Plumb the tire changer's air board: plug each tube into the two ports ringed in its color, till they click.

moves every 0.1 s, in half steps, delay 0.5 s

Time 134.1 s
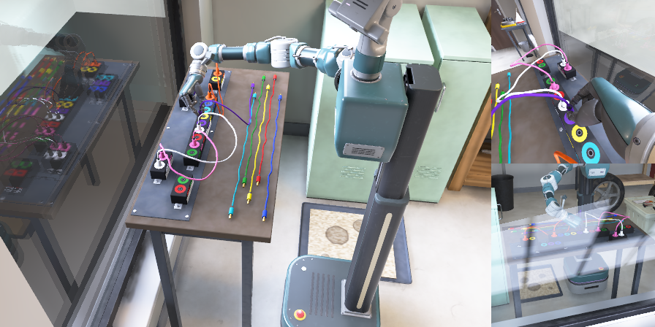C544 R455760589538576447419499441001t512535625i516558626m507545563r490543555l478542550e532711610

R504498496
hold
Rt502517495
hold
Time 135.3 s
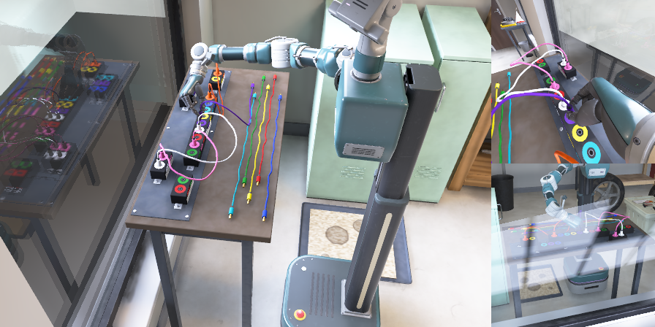C544 R455761589538576447419500441002t512535625i516558626m507545563r490543555l478542550e533711610

R504502496
R503502494
R503502494
R502502496
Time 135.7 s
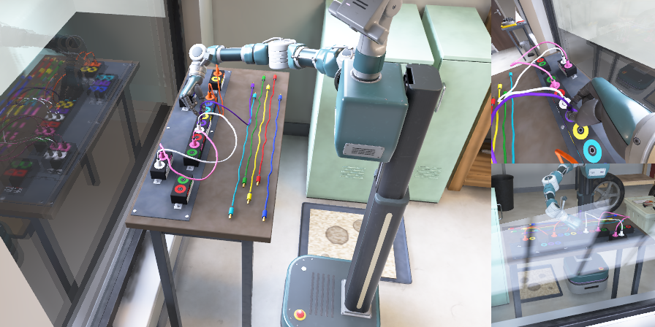C544 R455762589542573446419504441002t512535625i516558626m507545563r490543555l478542550e530711608

R502502496
R502502496
R504504496
hold
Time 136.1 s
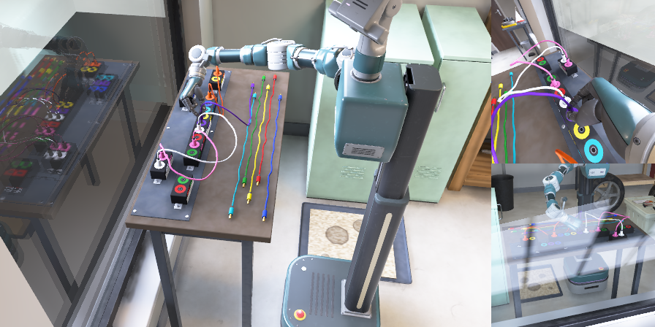C544 R455763589543572446419505441002t512535625i516558626m507545563r490543555l478542550e529711607

R504502498
R502502498
R502504498
R504504498
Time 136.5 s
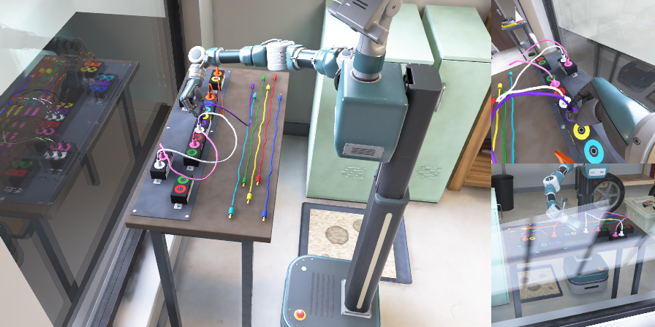C544 R455764588543572446419505441002t512535625i516558626m507545563r490543555l478542550e529712607

R504506498t502520493i503482493
R504508496t502523492i504479492
R504508496t502525490i504476490
R504510496t502528489i503474489
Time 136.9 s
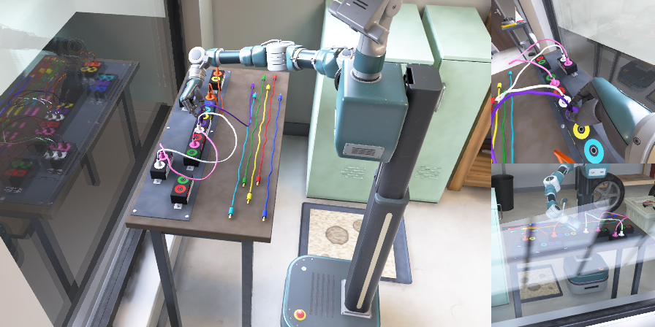C544 R455765589543572446419505441002t513535625i516558626m507545563r490543555l478542550e528712606

R504508496t502530487i501472487
R504498496t503530487i502471486
hold
Ri504470485
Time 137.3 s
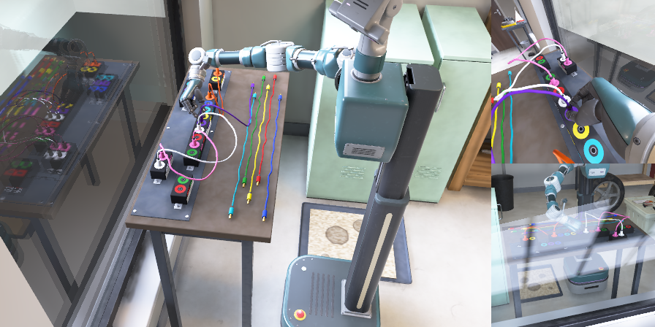C544 R455765589543572446419505442001t514535625i519558627m507545563r490543555l478542550e528712606

hold
hold
Rt507530487
Rt509539480i507462478
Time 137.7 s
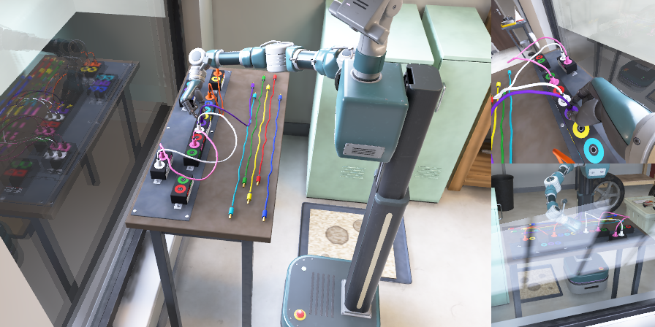C544 R455766589544572447419505441000t511536625i517558627m507545563r490543555l478542550e528713605

R503498494t509542477i507459475
R503502494t510543476i508459474
R506506495
R504510496t510542476
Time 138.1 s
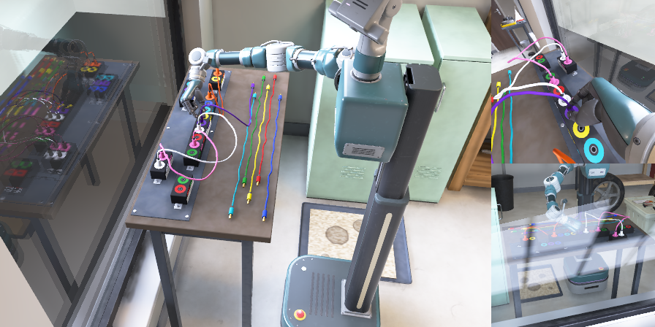C544 R455766589544572446419505441000t511536625i517558626m507545563r490543555l478542550e528713606

R504514496
R504520496
R506522497
R506524497
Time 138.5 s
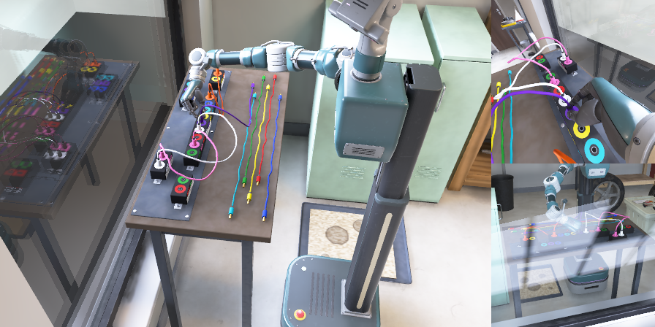C544 R456766589543572446419505441000t511537624i516558626m507545563r490543555l478542550e528713606

hold
R508520495
hold
hold
